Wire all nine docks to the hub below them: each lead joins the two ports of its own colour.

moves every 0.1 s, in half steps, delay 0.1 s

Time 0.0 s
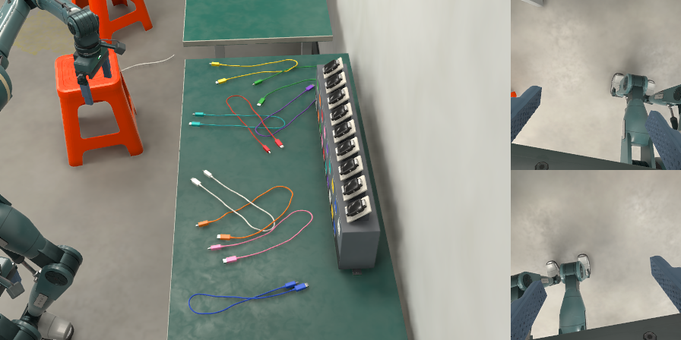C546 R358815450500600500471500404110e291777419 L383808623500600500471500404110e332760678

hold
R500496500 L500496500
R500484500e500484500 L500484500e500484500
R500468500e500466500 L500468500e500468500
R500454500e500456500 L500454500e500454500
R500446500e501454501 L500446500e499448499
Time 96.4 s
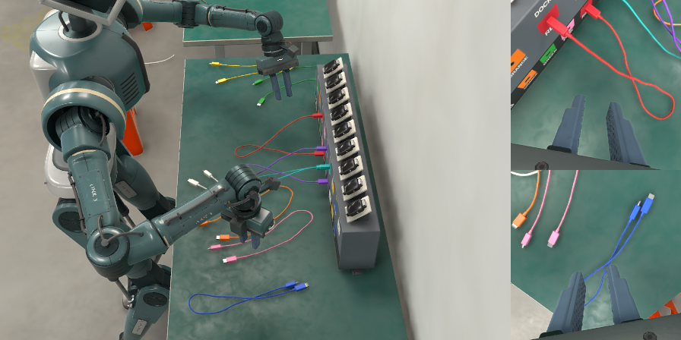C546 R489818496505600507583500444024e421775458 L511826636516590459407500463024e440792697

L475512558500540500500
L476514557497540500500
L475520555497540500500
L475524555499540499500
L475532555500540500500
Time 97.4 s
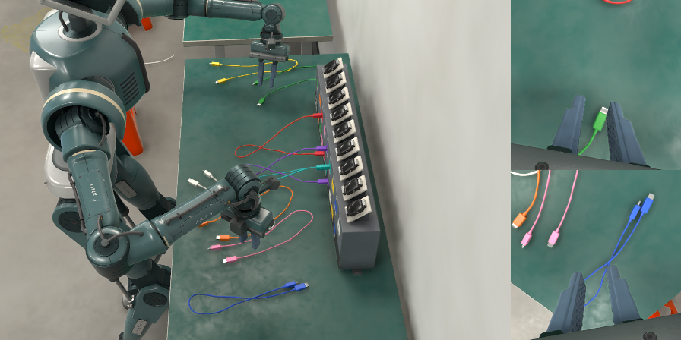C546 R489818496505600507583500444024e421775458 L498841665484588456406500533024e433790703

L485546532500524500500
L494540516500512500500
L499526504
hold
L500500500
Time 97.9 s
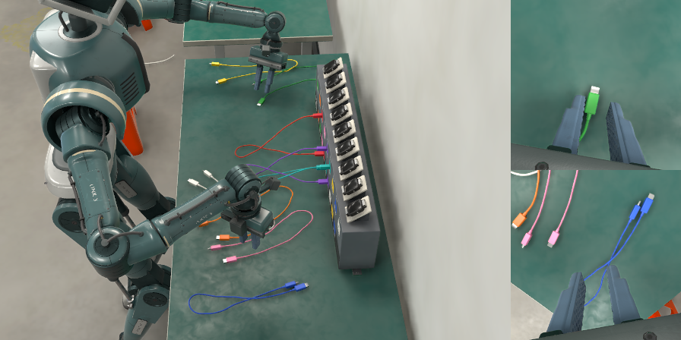C546 R489818496505600507583500444024e421775458 L496849669479588458410500544024e434792701

hold
L500500500
L501510499500502500500
L501522499499504499500
L503532500
L503536500500502500500
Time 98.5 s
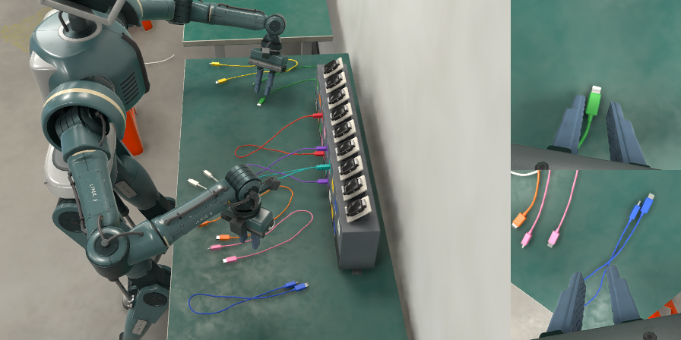C546 R489818496505600507583500444024e421775458 L496853669479588458411501546024e434793700

L501532499
L500524500
L500514500
hold
hold
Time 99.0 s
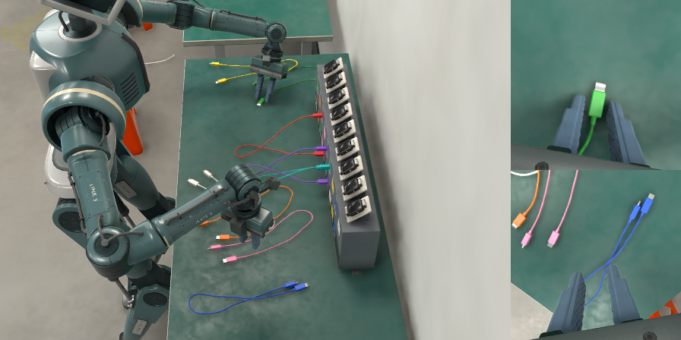C546 R489818496505600507583500444024e421775458 L497859669478588458411500546024e435795698

L499500501500500500476
hold
L500498500
hold
hold
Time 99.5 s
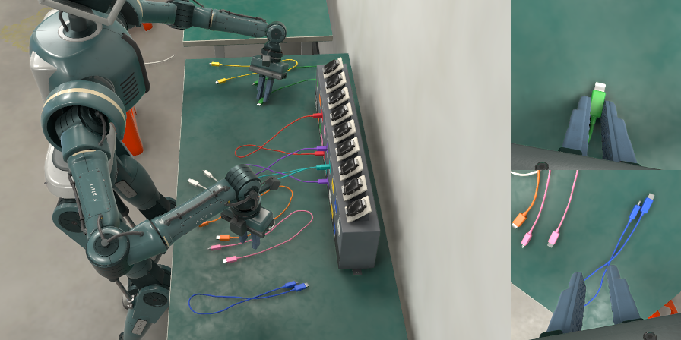C546 R489818496505600507583500444024e421775458 L496858669478588458411500547013e435795698

hold
L500484500
L500464500
L503438497500496500500
L505422491499490501500
L509432484499478501500e493476520
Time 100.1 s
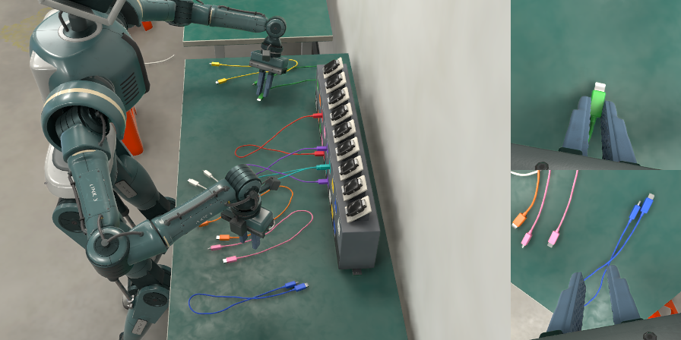C546 R489818496505600507583500444024e421775458 L497849669479588458410500545013e434791701

L513454477500468500500
L516470474500462500500
L517474472500460500500
L515478471500460500500
L515478471500462500500
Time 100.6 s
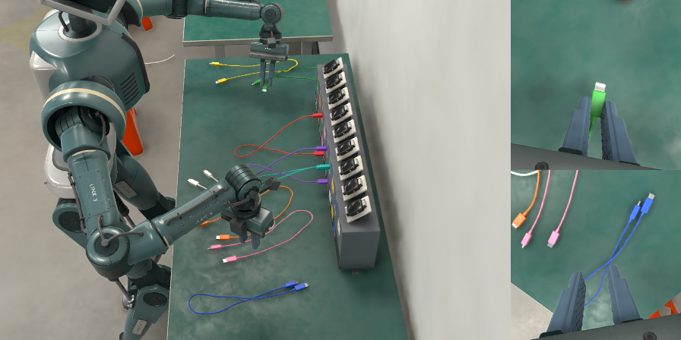C546 R489818496505600507583500444024e421775458 L500838662493588453401500516013e431789705

L516476474500462500500
L516476474500462500500
L516476474500460500500
L517476472500460500500
L517476472500462500500
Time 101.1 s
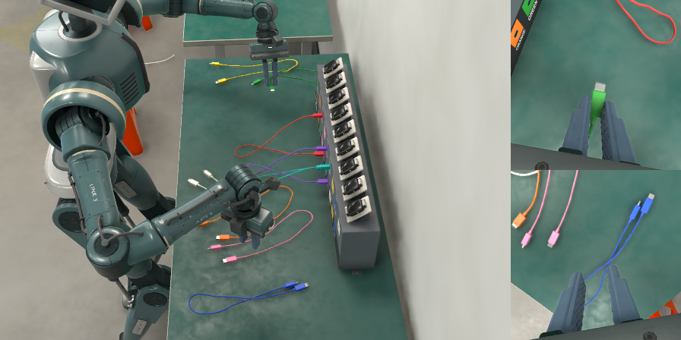C546 R489818496505600507583500444024e421775458 L504832655510588454402500480013e429789706

L517476472500462500500
L516478474500460500500
L516482474500460500500
L514486472500462500500
L515490471500462500500
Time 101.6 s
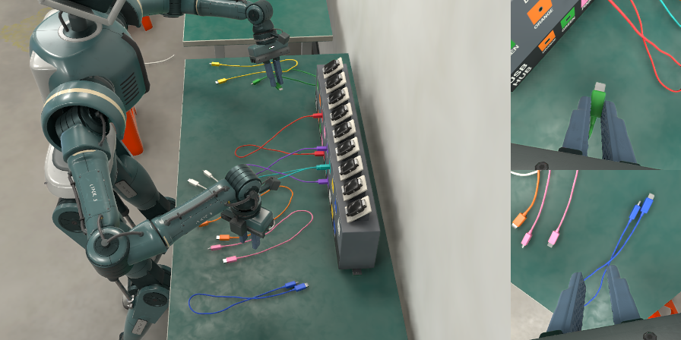C546 R489818496505600507583500444024e421775458 L508827648525588460415500448013e430790705

L514492475500464500500
L513494477500466500500
L512496481500470500500
L512500481500472500500
L513500477500468500500
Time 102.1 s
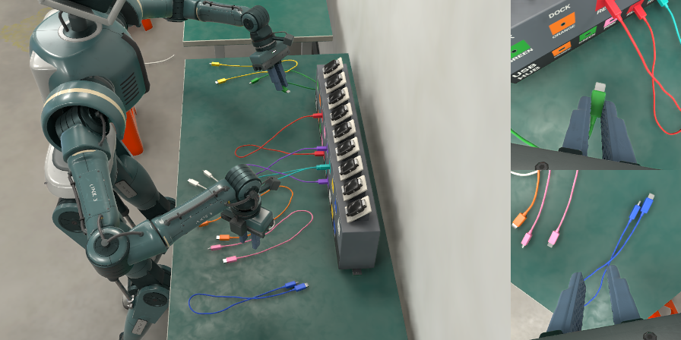C546 R489818496505600507583500444024e421775458 L512825642536588469434500425013e433792701

L513498474500464500500
L514498472500462500500
L514498472500460500500
L515498471500460500500
L514498469500460500500
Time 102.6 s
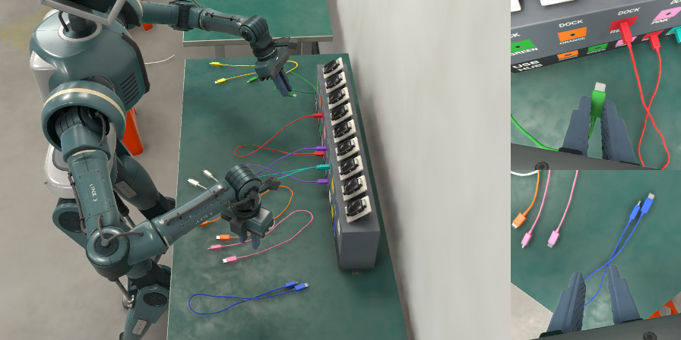C546 R489818496505600507583500444024e421775458 L516825635544588482463500407013e440797693

L514500469500462500500
L513502471500462500500
L514520472500464500500
L516540476500468500500
L516562485500480500500
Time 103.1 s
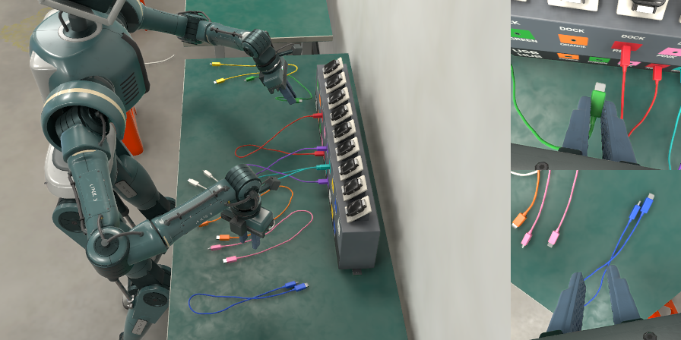C546 R489818496505600507583500444024e421775458 L520827628547588498496499400013e447801681

L512574495500492500500
L510578501
L508576500e487516494
L508562500
L507544501
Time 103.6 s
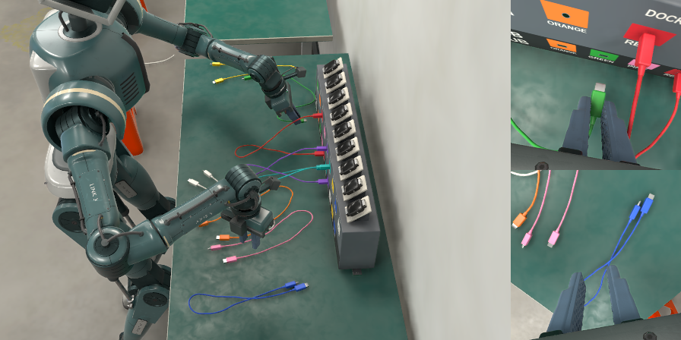C546 R489818496505600507583500444024e421775458 L523846626547588501502500400013e444806678

L503522500
L500508500
hold
hold
hold
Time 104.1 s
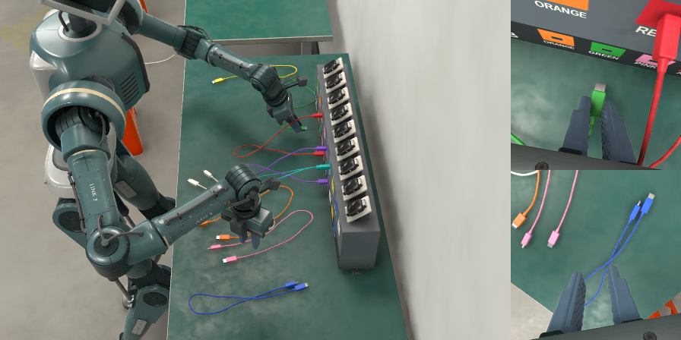C546 R489818496505600507583500444024e421775458 L523850626547588500502499400013e443807677

hold
hold
hold
hold
hold
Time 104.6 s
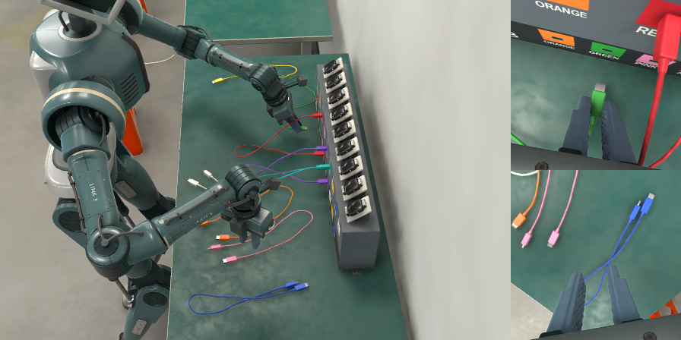C546 R489818496505600507583500444024e421775458 L523850626547588500502499400013e443807677

L511498499
L524498500
L535498499
L540498501499498499500
L533498500
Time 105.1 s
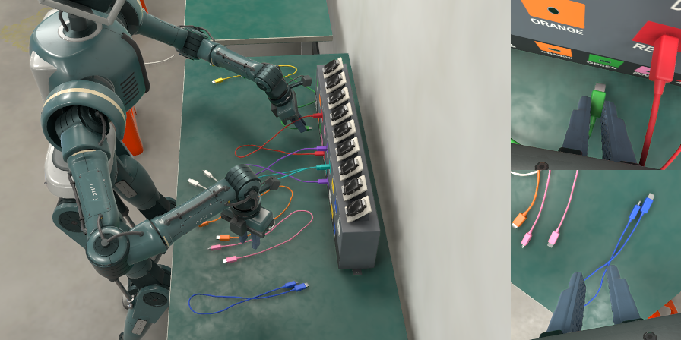C546 R489818496505600507583500444024e421775458 L529850626547588501502499400013e447806674

L524500500
L517500502
L516500501
L521498500500500497500
L527498500500500494500
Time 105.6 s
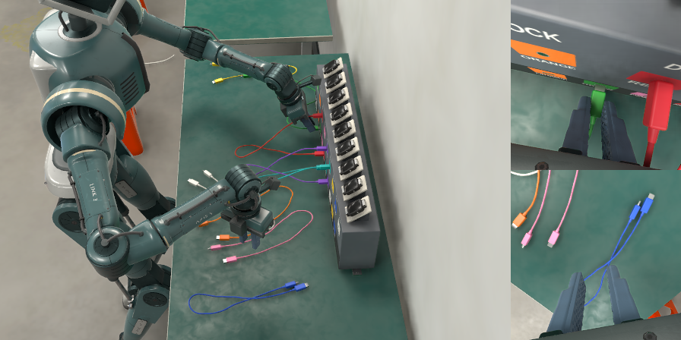C546 R489818496505600507583500444024e421775458 L534850627546589501503499400013e449805671

L531498501501500493500
L531498501500500492500
L531498501
L528498501
L517498502500500494500
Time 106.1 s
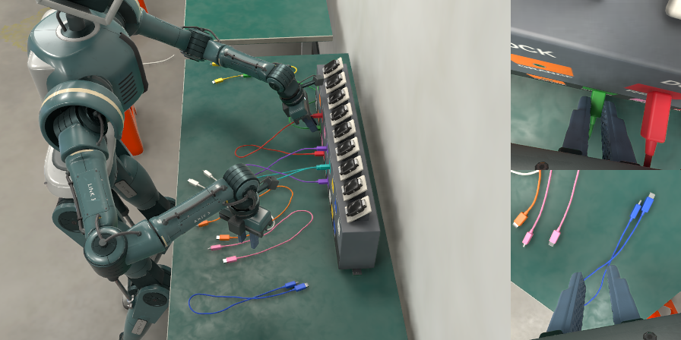C546 R489818496505600507583500444024e421775458 L535850627546589501503499400013e450804671

L506498500499500499500
L503498500
hold
hold
L504498498501500499511
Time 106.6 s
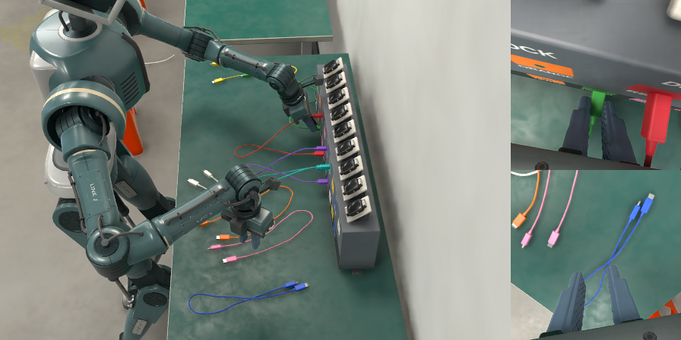C546 R489818496505600507583500444024e421775458 L535850627546589500503499400013e450805671

hold
L503500500
hold
L499500499
L496490499500500500500
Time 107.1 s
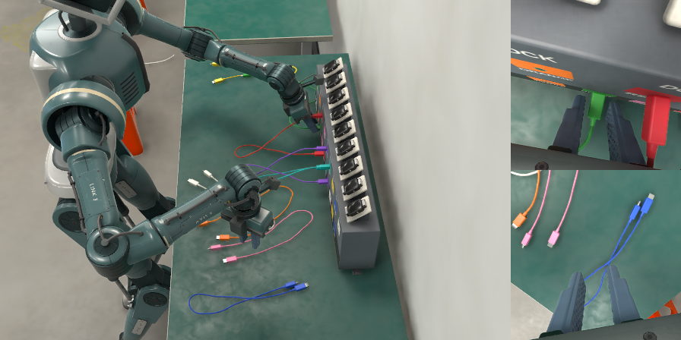C546 R489818496505600507583500444024e421775458 L535850627547588501503499400024e450805671

L490478499
L480454498
L472432499e500482527
L466418499
L462416498
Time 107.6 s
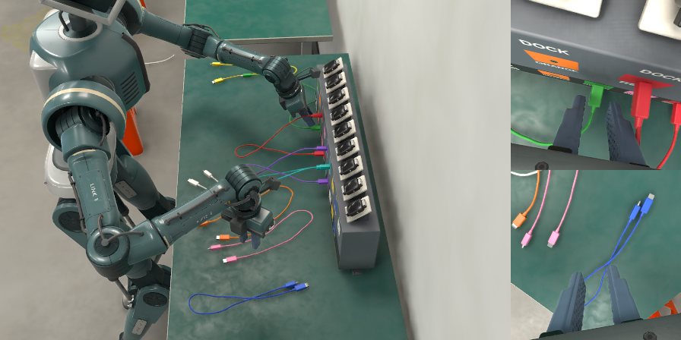C546 R489818496505600507583500444024e421775458 L531839627547588501503499400024e449802676

L456424498
L453440498
L459462498
L469482499
hold
